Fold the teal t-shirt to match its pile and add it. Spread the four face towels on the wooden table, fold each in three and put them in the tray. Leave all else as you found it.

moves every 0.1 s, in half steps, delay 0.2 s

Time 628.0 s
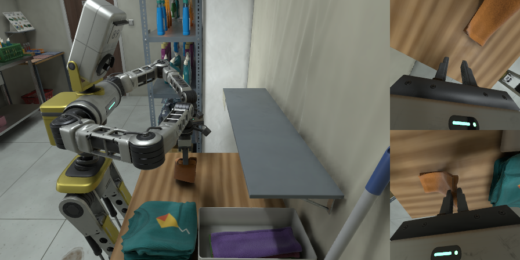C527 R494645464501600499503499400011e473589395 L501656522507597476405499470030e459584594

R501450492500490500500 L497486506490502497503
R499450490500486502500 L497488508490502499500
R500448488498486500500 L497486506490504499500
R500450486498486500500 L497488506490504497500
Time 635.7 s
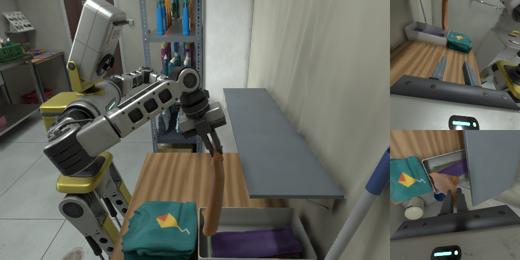C527 R519596397539592499592461498009e440573365 L494625521498528404400500502039e434596610

R496534499500500486500
R502532500500498484500
R510532501500498484500
R514532500500500484500
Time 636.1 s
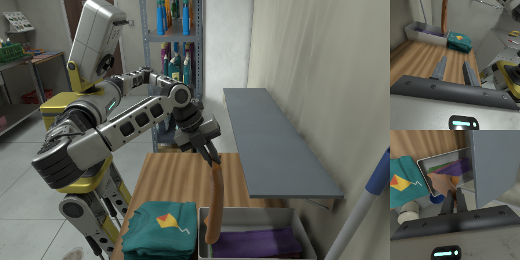C527 R518602397547589498588453498008e434578361 L494625521498528404400500502039e434596610

R516532500500500484500
R518532500500500484500
R518532498500500484500
R518530498500500482500
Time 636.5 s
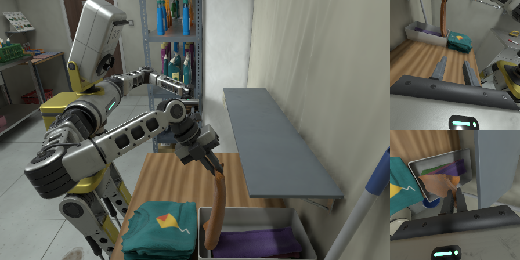C527 R521610397558582498582442499008e431582359 L494625521498528404400500502039e434596610

R518528498500500482500
R518528498500500484500
R518524498500500486500
R514518500500500488500
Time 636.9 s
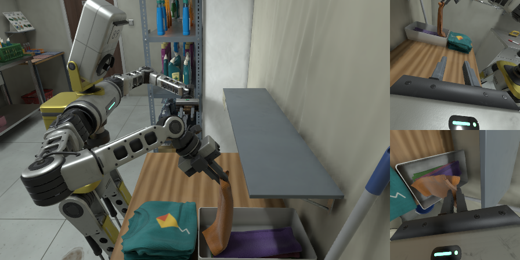C527 R525617397567574498574433499008e429586358 L494625521498528404400500502039e434596610

R508514499499500492500
R504508499
R502502500500500498500
hold
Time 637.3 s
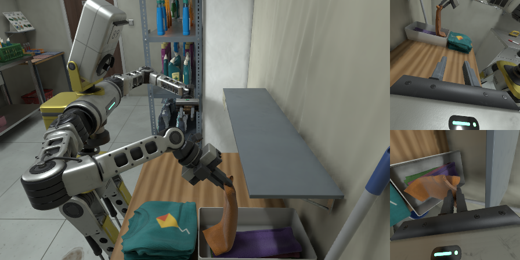C527 R528622396573568498568427499008e428588357 L494625521498528404400500502039e434596610

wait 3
R500500498
hold
R502500498
hold
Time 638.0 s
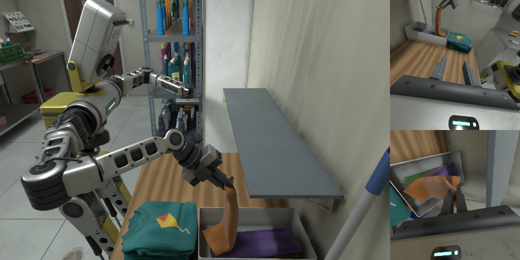C527 R528622396573568498568427499008e428588357 L494625521498528404400500502039e434596610

hold
hold
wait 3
R502506500501500496500
R508512499
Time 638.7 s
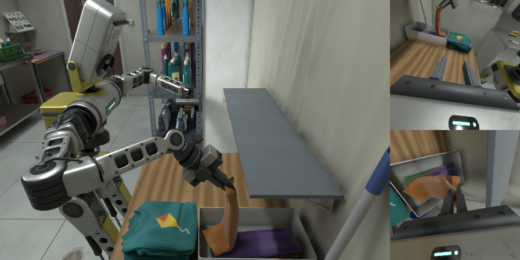C527 R529622396573568498568427499008e428588357 L494625521498528404400500502039e434596610

R512520498499500494500
R516524498499500490500
R520528501500500488500
R522530499500500488500
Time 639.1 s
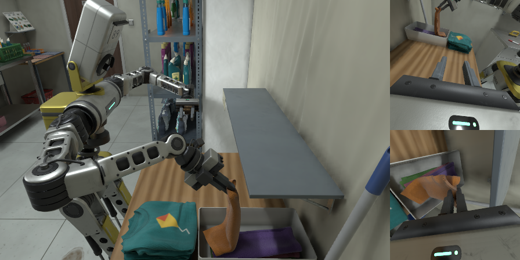C527 R531625396575566498566425499008e429589357 L494625521498528404400500502039e434596610

R524530499500500488500
R525530497500500488500
R524528499500500488500
R525528497501500490500
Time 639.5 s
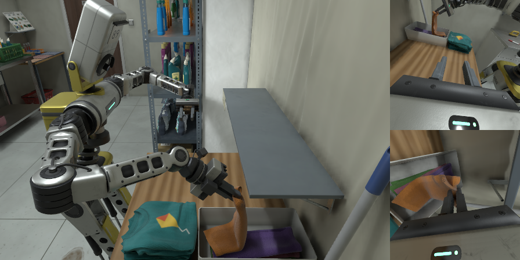C527 R535631396580560498560420499008e430591358 L494625521498528404400500502039e434596610

R527526497501500492500e519506507
R527526497e523502509
R528526500
R528528500
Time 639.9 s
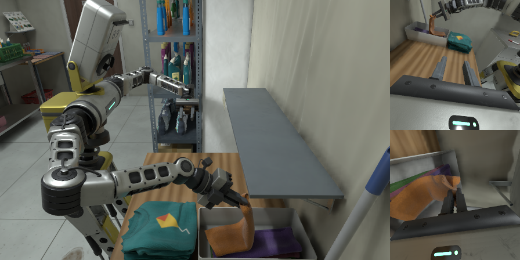C527 R541638395584554498554416499008e434593359 L494625521498528404400500502039e434596610

R529526498
R529526496500500500500
R531524498500500502500
R531524498
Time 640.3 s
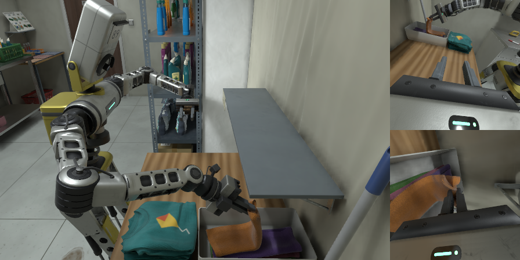C527 R547644395584554498554416499008e440595362 L494625521498528404400500502039e434596610

R531524498
R531526498500500502500
R531526498
R529524498499500504500
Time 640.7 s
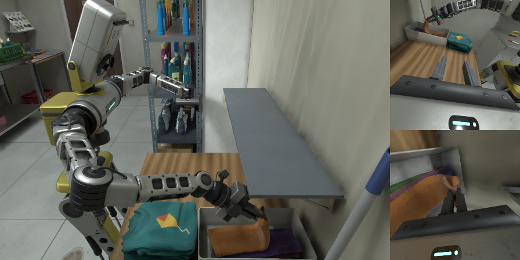C527 R554649394583555498555417499008e446596365 L494625521498528404400500502039e434596610

R529524498499500506500
R531524498501500506500
R531526498501500508500
R529526498499500508500
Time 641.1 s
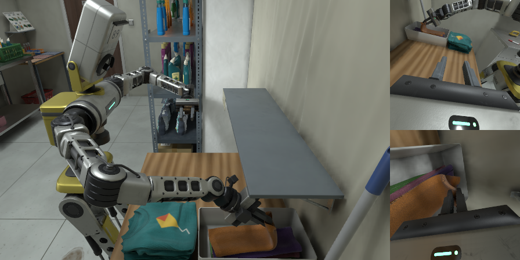C527 R561655394581558498558419499008e452598370 L494625521498528404400500502039e434596610

R529524498499500508500
R529526498501500508500e537494537
R526524499501500508500e535498537
R522522499499500510500
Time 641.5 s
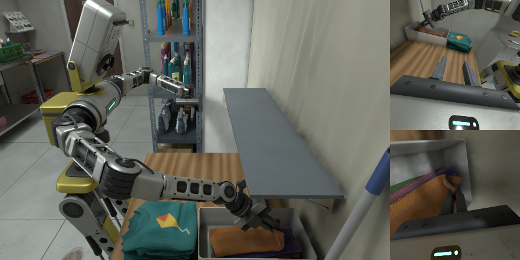C527 R567661393578563498563422499008e459598376 L494625521498528404400500502039e434596610

R516520500499500508500
R512514500499500506500
R506508501
hold
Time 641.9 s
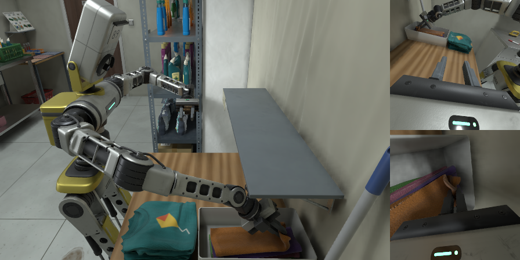C527 R572665393574567498567426499008e466599383 L494625521498528404400500502039e434596610

hold
hold
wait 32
R500500500502500502512
hold
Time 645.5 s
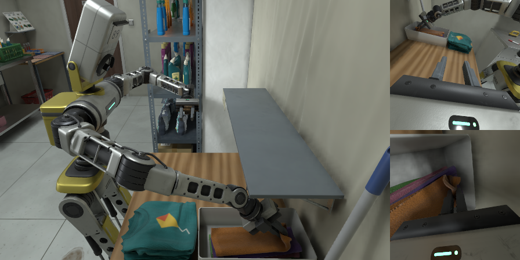C527 R572666393574568498568426499008e467599385 L494625521498528404400500502039e434596610

R500500500500500500500
hold
R500498500500500500510
R504492501500500498500
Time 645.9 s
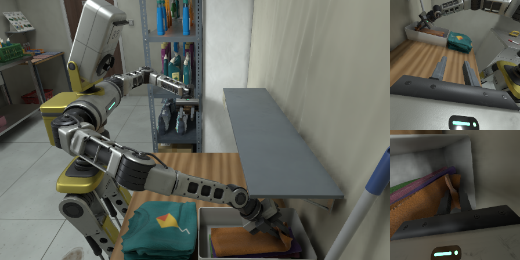C527 R572666393573568499568427499020e467600385 L494625521498528404400500502039e434596610

R510490499499500496500
R516488498499500492500
R520486501500500488500
R518478500500500484500
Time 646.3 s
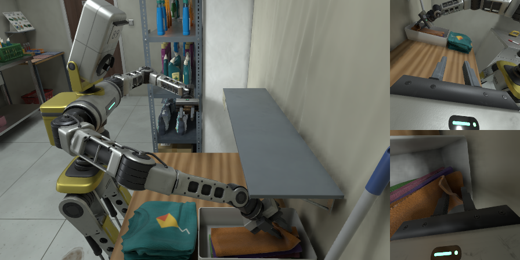C527 R574664393575566498566425499030e467599385 L494625521498528404400500502039e434596610

R508472499500500482500
R494468499500500482500
R480468501500500486500
R470474500499500492500
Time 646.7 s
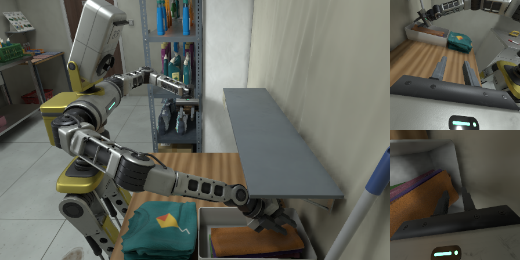C527 R577659393582557498557418499030e466600384 L494625521498528404400500502039e434596610

R464482499501500496500
R458486500500500498500
R453488502e462492465
R451488502500500498500e462492467
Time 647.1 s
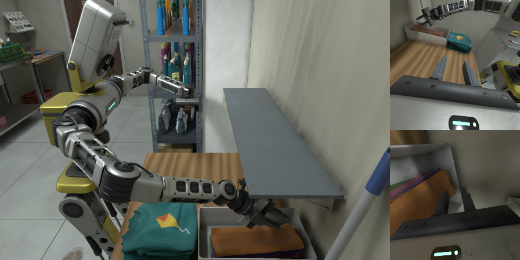C527 R571654393585552498552415499030e459601376 L494625521498527404400500502039e434596610

R454486500500500500500
R456486500500500502500
R458486500499500504500
R460486501501500506500
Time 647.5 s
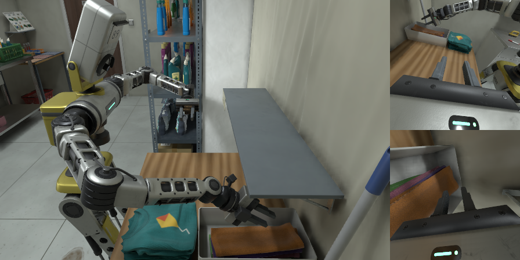C527 R560651393586552498552414499030e450599368 L494625521498527404400500502039e434596610

R460484501501500506500
R458486500499500506500
R458484500499500506500
R459484503501500506500
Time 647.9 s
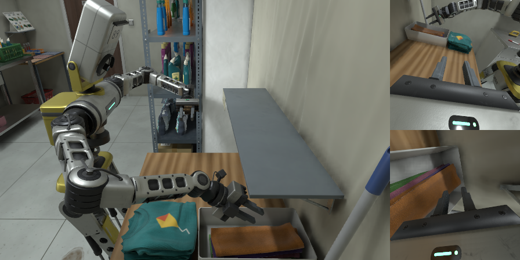C527 R551648394584555498555416499030e443597364 L494625521498527404400500502039e434596610

R462484501501500506500
R466484502
R470486500499500504500
R476490501
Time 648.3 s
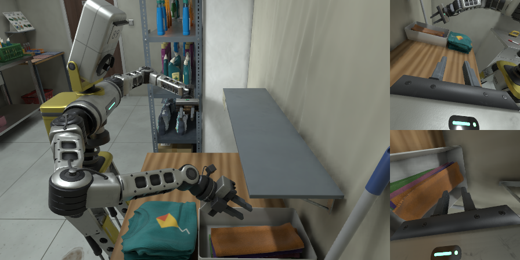C527 R541644394581559498559419499030e437595360 L494625521498527404400500502039e434596610

R484494502
R492498499500500502500
hold
hold
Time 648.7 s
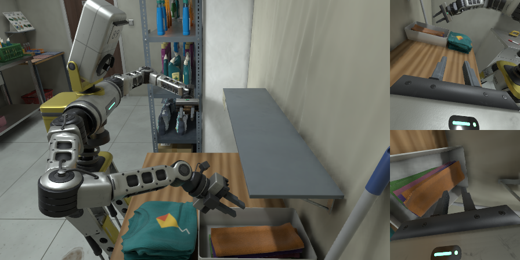C527 R536642394580560498560420499030e432594359 L494625521498528404400500502039e434596610

hold
R488494502500500502503 L500500500500500500504
R473490507501500504507 L500500500500500500507
R459484509501500506500
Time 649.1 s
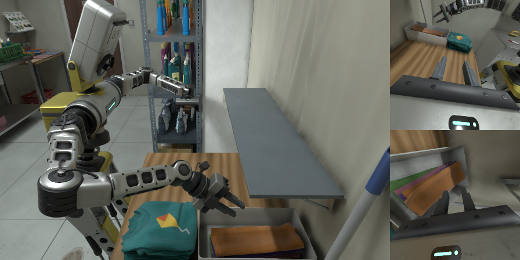C527 R536642394580560498560420499030e432594359 L494625521498528404400500502039e434596610

R450482510501500508504 L500500500500500500503
R448480511501498510500
R450480516504496513504 L500500500500500500503
R455482516510492515500
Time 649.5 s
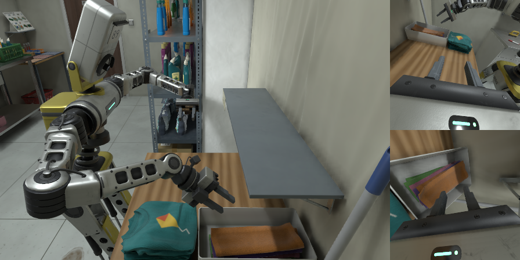C527 R527638396576565498564424499041e427593357 L494625521498528404400500502049e434596610

R461482517514488516504 L500500500500500500503
R467482520516488516500
R471482522518488516503 L500500500500500500504
R473482523518486516500
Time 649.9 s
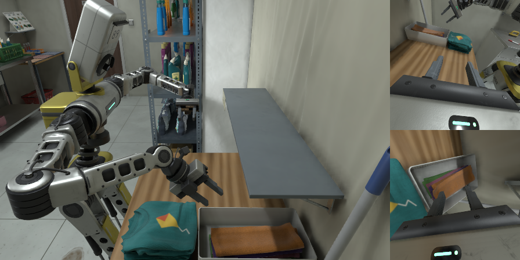C527 R518635399570571507572430498049e420592355 L494625521498527404400500502055e434596610

R475482523516486516504 L500500500500500500503
R475482523516488518500
R473484525518488518504 L500500500500500500503
R470482528518486516500
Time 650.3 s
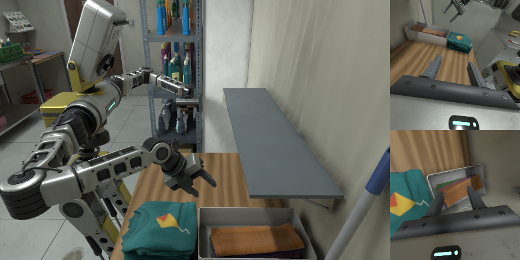C527 R511630405558578524581441497056e418591355 L494625521498527404400500502062e434596610

R468480530516486516504 L500500500500500500503
R466482530512492518500
R463484534506496517505 L500500500500500500503
R461484539504498519500
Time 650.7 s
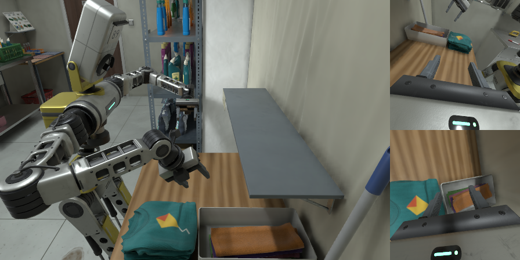C527 R505626411545581539588452498064e418591355 L494625521498527404400500502068e434596610

R458484545502500518505e518484504 L500500500500500500503e500500502
R457484551500500518500 Le502496500
R456484555500500518504 L500500500500500500503
R458486555500500516500
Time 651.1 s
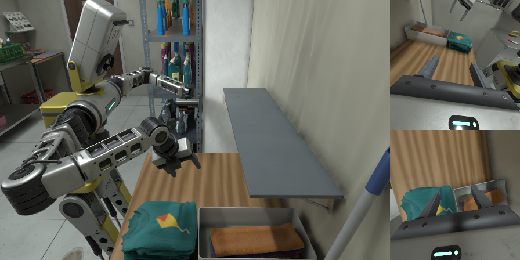C527 R497623418534584541593463498074e420589355 L494625521498527404400500502074e434596610

R461486551500500514500 L500500500500500500503
R468488542500500512500
R476492531501500510500
R488496517501500506500
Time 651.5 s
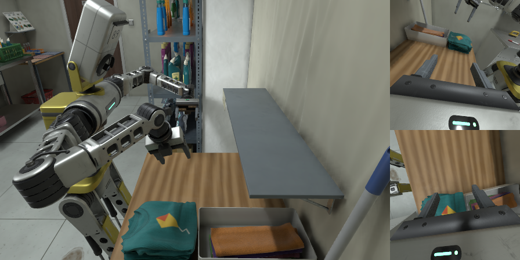C527 R487619431523588541597476498078e426586357 L494625521498527404400500502080e434596610

R495498505502500502503
hold
hold
hold
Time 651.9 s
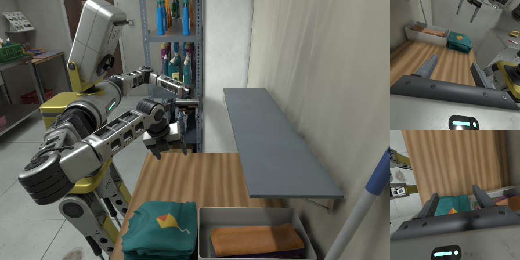C527 R485618434520589541598479498081e428584358 L494625521498527404400500502080e434596610

hold
hold
hold
hold
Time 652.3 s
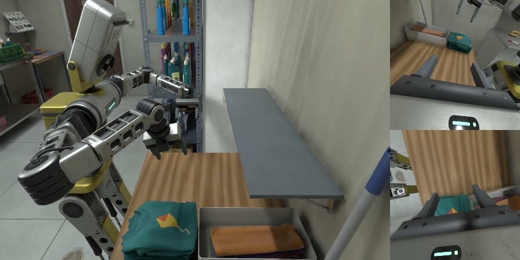C527 R485618434520589541598479498081e428584358 L494625521498527404400500502080e434596610

hold
hold
hold
hold
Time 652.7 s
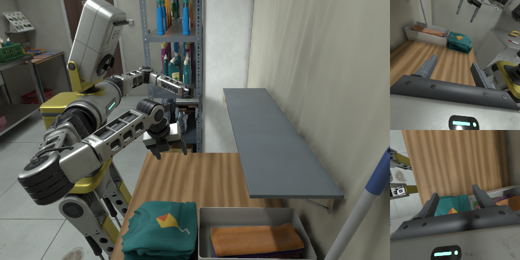C527 R485618434520589541598479498081e428584358 L494625521498527404400500502080e434596610

done
